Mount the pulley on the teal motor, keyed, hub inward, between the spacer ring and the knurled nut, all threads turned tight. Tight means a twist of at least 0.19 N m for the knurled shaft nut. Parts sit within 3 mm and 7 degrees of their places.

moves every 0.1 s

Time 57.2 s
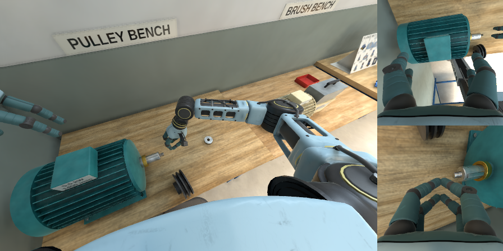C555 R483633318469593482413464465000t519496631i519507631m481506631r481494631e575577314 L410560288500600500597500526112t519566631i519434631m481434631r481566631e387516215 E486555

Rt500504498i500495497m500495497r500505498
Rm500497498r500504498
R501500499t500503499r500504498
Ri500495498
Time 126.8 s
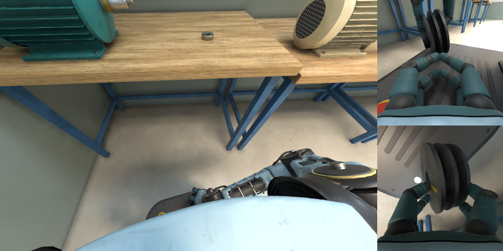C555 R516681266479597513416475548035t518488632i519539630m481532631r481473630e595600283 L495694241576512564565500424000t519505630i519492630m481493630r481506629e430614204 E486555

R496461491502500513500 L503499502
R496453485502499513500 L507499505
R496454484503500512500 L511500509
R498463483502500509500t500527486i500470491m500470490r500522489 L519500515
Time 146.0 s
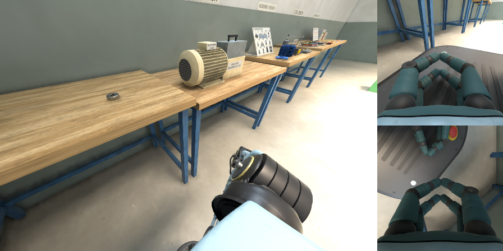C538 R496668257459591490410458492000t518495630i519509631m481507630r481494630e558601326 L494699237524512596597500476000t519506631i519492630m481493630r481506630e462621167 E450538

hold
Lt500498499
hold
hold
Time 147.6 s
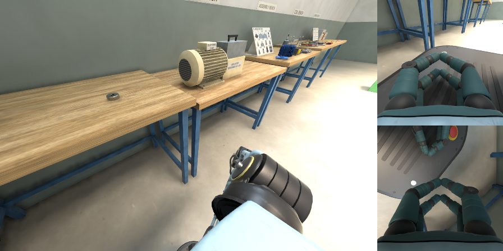C538 R497668258459591490409459492000t518495630i519509631m481507630r481494630e558600326 L494699237524512596597500476000t519505630i519492630m481493630r481506630e462621167 E450538

R519501536502500493500t500472502i500526501m500528502r500471502
R524502545502500491500t500470501i500530501m500533501r500467501
R527502551502500490500t500477499m500525499
R529502554502500490500i500512499r500487499
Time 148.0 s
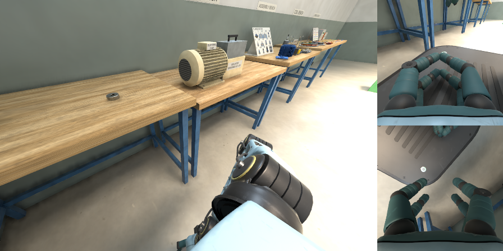C538 R505668272468594492406468490052t518466632i519534632m481535632r481465632e565587332 L494699237524512596597500476000t519505630i519492630m481493630r481506630e462621167 E450538

R529501554502500490500m500505499
R529502554503501490500t500499500m500501500r500499499
R528502554503501490500
R528502554503501489500m500499500r500501500
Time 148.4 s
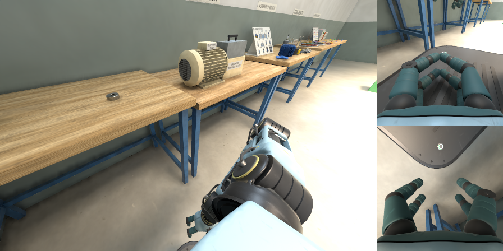C538 R515669292480598495403479490061t518461631i519539631m481540631r481461631e574571334 L494699237524512596597500476000t519505630i519492630m481493630r481506630e462621167 E450538

R528501554503500489500r500501500
R529502554503500489500 Li500502499
R528502552503500490500t500501500i500499500m500499500r500501500
R526502549502500491500
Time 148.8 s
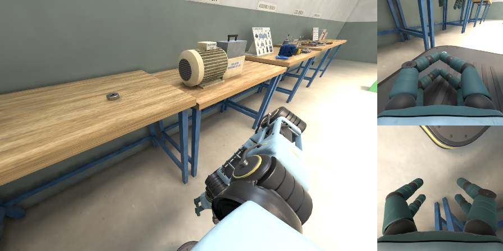C538 R525670311492600498401492490061t518461631i519539631m481539631r481461631e579561333 L494699237524512596597500476000t519505630i519492630m481493630r481506630e462621166 E450538

R521501540502500492500
R516500529502500494500
R509500516
hold
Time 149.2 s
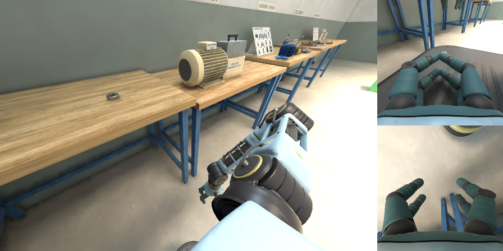C538 R531670322500600500401500490060t518462631i519538631m481539631r481462631e580557332 L494699237524512596597500476000t519505630i519492630m481493630r481506630e462621166 E450538

hold
hold
hold
Li500503498
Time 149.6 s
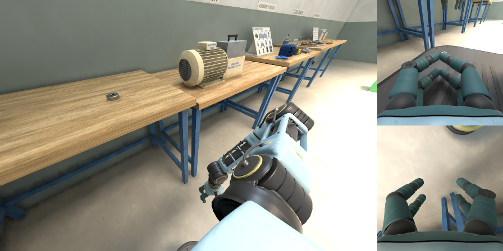C538 R531670323500600500401500490060t518462631i519538631m481539631r481462631e580557332 L494699237524512596597500476000t519505630i519492630m481493630r481506630e462621166 E450538

Li500503498
R499499500 Li500503499
hold
hold
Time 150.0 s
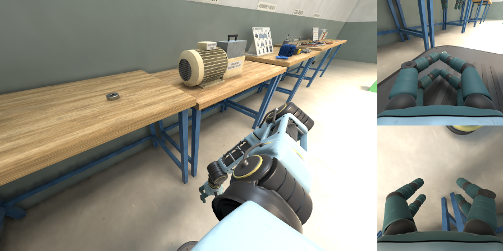C538 R531670323500600500401500490060t518462631i519538631m481539631r481462631e580557332 L494699237524512596597500476000t519505630i519492630m481493630r481506630e462621166 E450538

hold
hold
hold
hold
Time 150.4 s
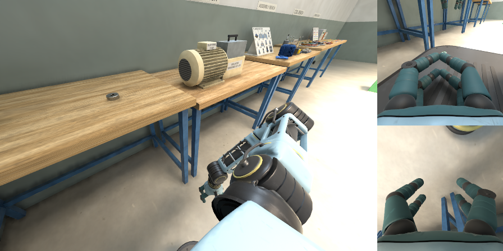C538 R531670323500600500401500490060t518462631i519538631m481539631r481462631e580557332 L494699237524512596597500476000t519505630i519492630m481493630r481506630e462621166 E450538

hold
hold
hold
hold
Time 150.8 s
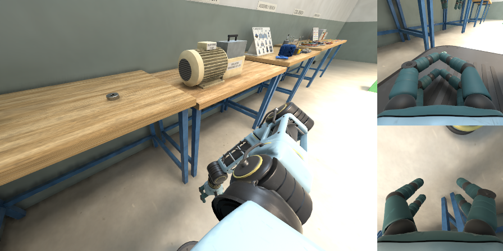C538 R531670323500600500401500490060t518462631i519538631m481539631r481462631e580557332 L494699237524512596597500476000t519505630i519492630m481493630r481506630e462621166 E450538

hold
hold
Li500504499
hold
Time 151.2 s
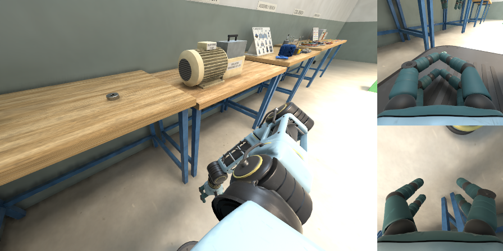C538 R531670323500600500401500490060t518462631i519538631m481539631r481462631e580557332 L494699237524512596597500476000t519505630i519492630m481493630r481506630e462621166 E450538

hold
hold
hold
hold
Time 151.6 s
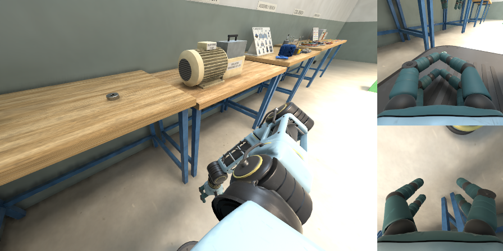C538 R531670323500600500401500490060t518462631i519538631m481539631r481462631e580557332 L494699237524512596597500476000t519505630i519492630m481493630r481506630e462621166 E450538

hold
hold
hold
hold
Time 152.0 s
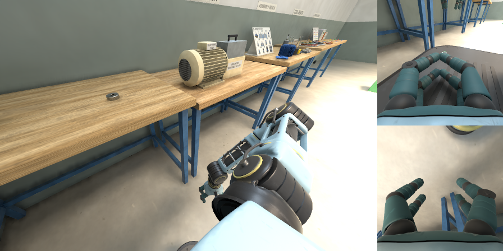C538 R531670323500600500401500490060t518462631i519538631m481539631r481462631e580557332 L494699237524512596597500476000t519505630i519492630m481493630r481506630e462621166 E450538

hold
hold
hold
hold
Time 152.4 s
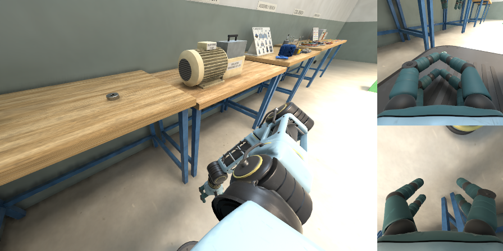C538 R531670323500600500401500490060t518462631i519538631m481539631r481462631e580557332 L494699237524512596597500476000t519505630i519492630m481493630r481506630e462621166 E450538

hold
hold
hold
hold
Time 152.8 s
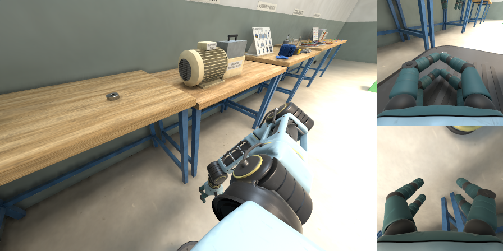C538 R531670323500600500401500490060t518462631i519538631m481539631r481462631e580557332 L494699237524512596597500476000t519505630i519492630m481493630r481506630e462621166 E450538

hold
hold
Li500503498
hold
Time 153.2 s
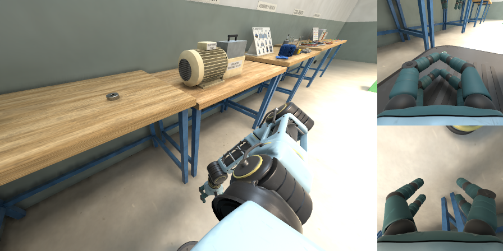C538 R531670323500600500401500490060t518462631i519538631m481539631r481462631e580557332 L494699237524512596597500476000t519505630i519492630m481493630r481506630e462621166 E450538

hold
Li500503499
hold
hold
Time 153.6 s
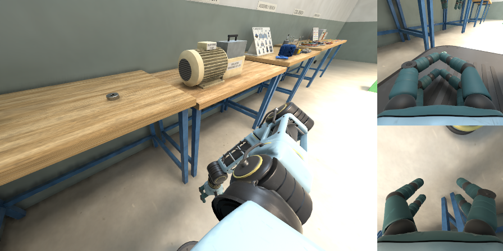C538 R531670323500600500401500490060t518462631i519538631m481539631r481462631e580557332 L494699237524512596597500476000t519505630i519492630m481493630r481506630e462621166 E450538

hold
R500500499500502499500
R502500499501511499500
R504500499501522498500
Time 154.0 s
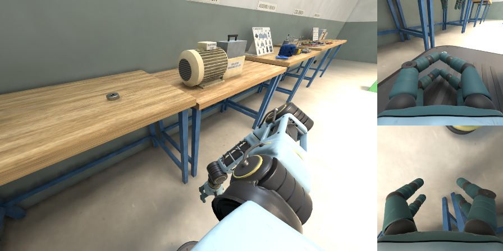C538 R531670323501600501400501493060t518462631i519538631m481539631r481462631e580557332 L494699237524512596597500476000t519505630i519492630m481493630r481506630e462621166 E450538

R507499499502536497500
R509499499503546496500
R511499499504553495500
R511500499504555494500
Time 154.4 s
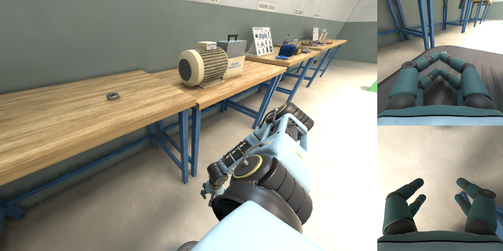C538 R534670323505600502410504542060t518462631i519538631m481539631r481462631e580557332 L494699237524512596597500476000t519505630i519492630m481493630r481506630e462621166 E450538

R511500499504556494500
R511500499504556494500
R511499499504556495500
R512499499504555495500
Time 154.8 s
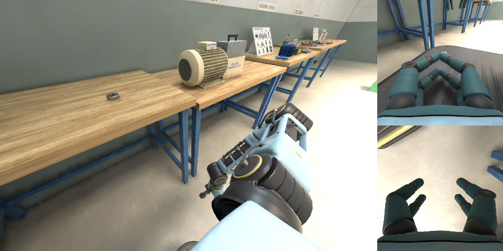C538 R539670323513599500457506590060t518462631i519538631m481539631r481462631e580558332 L494699237524512596597500476000t519505630i519492630m481493630r481506630e462621166 E450538

R512500500504554495500
R511500500504551495500
R508500500503542495500
R506499499503531496500
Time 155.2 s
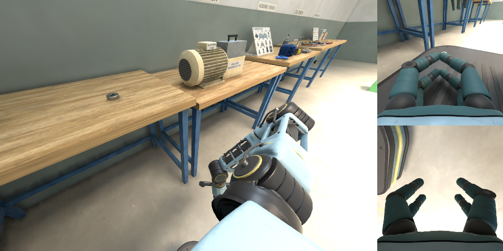C538 R543670323518598495517502598060t518462631i519538631m481539631r481462631e580557332 L494699237524512596597500476000t519505630i519492630m481493630r481506630e462621166 E450538

R504499499502518498500
hold
R500500500500502500500
hold
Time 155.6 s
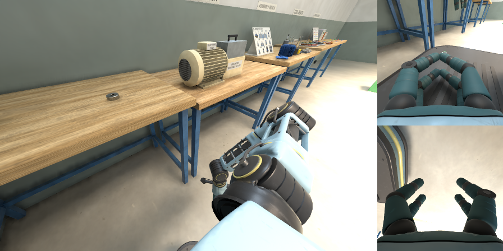C538 R544670322518598494533500594060t518462631i519538631m481539631r481462631e580556332 L494699237524512596597500476000t519505630i519492630m481493630r481506630e462621166 E450538

hold
E498499
R500499499 E482488
E452470
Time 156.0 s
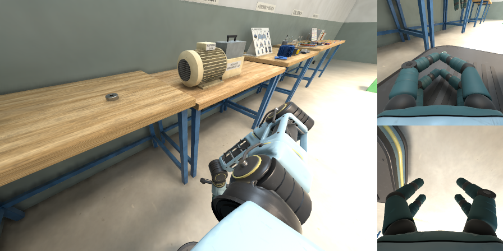C537 R542670323519598494531500595060t518462631i519538631m481539631r481462631e579557333 L494699237523512597597500477000t519505630i519492630m481493630r481506630e463621166 E449537

Lt500497499 E419448
E394432
E388428
E402437
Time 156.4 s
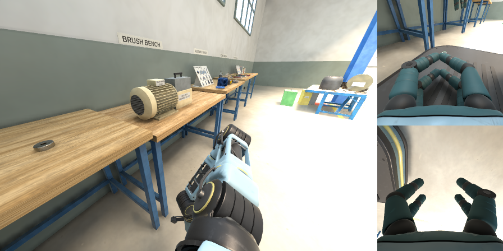C523 R505676329520598501494500600060t518462631i519538631m481539631r481462631e536562351 L492705231486512598599500515000t519505630i519492630m481493630r481506630e489626153 E427524

Lt500498499 E433457
hold
hold
hold
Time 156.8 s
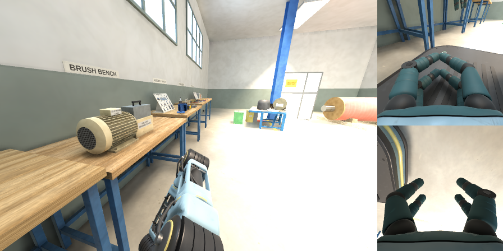C515 R482679326519598505472500596060t518462631i519538631m481539631r481462631e507565355 L492708228464512592593500536000t519505630i519492630m481493630r481506630e506630152 E414515

hold
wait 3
E507501
E521504
E542507
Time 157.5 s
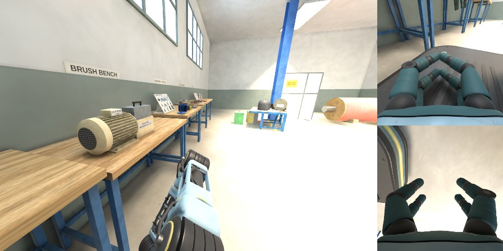C515 R484679326519598505474500597060t518462631i519538631m481539631r481462631e510565355 L492708228466512593594500535000t519505630i519492630m481493630r481506630e505630152 E415515

E565510
E588514
E610517
E630521
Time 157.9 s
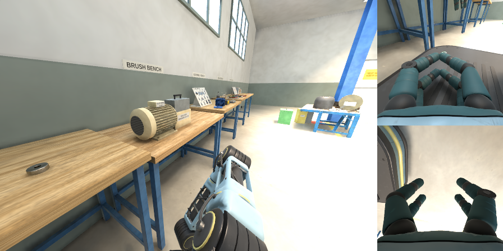C518 R517678328520598499506500600060t518462631i519538631m481539631r481462631e550564346 L493707232497512599600500503000t519505630i519492630m481493630r481506630e481628155 E434518

E648523
E663526
E675527
E683529
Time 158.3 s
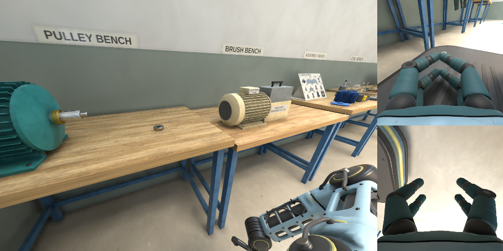C524 R575675299515598487566500575060t518462631i519538631m481539631r481462631e613562294 L498704238558512580581500441000t519505630i519492630m481493630r481506630e441626185 E472524

E688530
E690530
E688529
E683528
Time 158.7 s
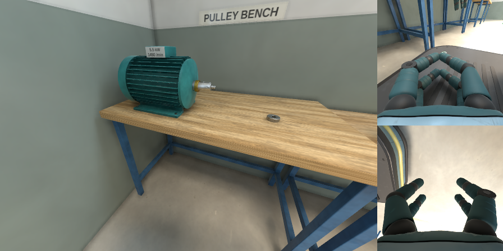C531 R605673227501598480600500506060t518462631i519538631m481539631r481462631e627559196 L507702240598512514514500401000t519505630i519492630m481493630r481506630e429623243 E518531

E674527
E662526
E647523
E630521
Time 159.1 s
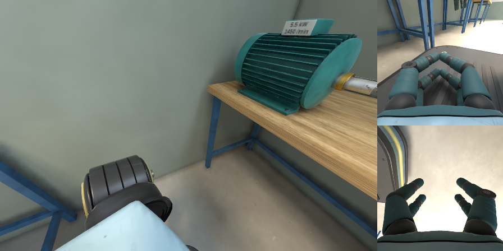C537 R579670163488598485579500439060t518462631i519538631m481539631r481462631e577557125 L514699236584512447446500416000t519505630i519492630m481493630r481506630e457621289 E558538

E610517
E587514
E563510
E538506
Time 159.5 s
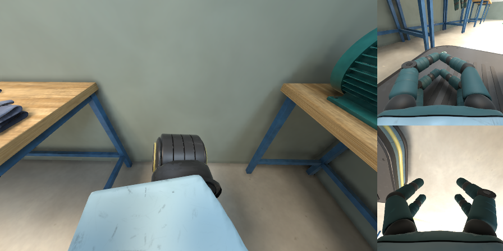C541 R546669138483598491548500412060t518462631i519538631m481539631r481462631e528555105 L516698232555512418417500444000t519505630i519492630m481493630r481506630e485620304 E582541

hold
hold
hold
hold
hold
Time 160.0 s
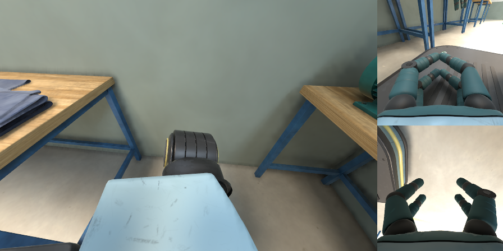C542 R540669136482598492542500409060t518462631i519538631m481539631r481462631e520555104 L516698231550512414413500450000t519505630i519492630m481493630r481506630e490620305 E586542

hold
R497498498504495502500
R493495496509488504500
R489492494516480506500
R486490493520475508500
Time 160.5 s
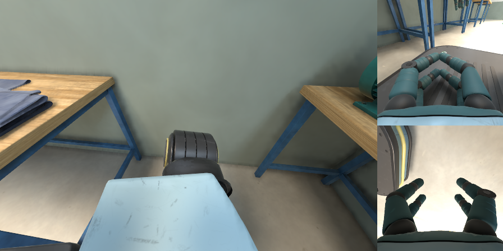C542 R538668135478598498553510416060t518462631i519538631m481539631r481462631e518552104 L516698231550512414413500450000t519505630i519492630m481493630r481506630e490620305 E586542

R485490492523472509500
R485489491524471509500
R485489491524470509500
R484489492524470509500
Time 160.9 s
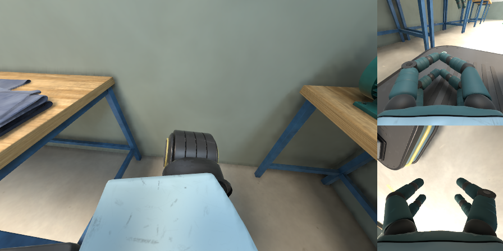C542 R532664132465593515574537444060t518462631i519538631m481539631r481462631e516548104 L516698231550512414413500450000t519505630i519492630m481493630r481506630e490620305 E586542

R484489492524470510500
R484489492524470510500
R485490492524470510500
R484490493524470509500
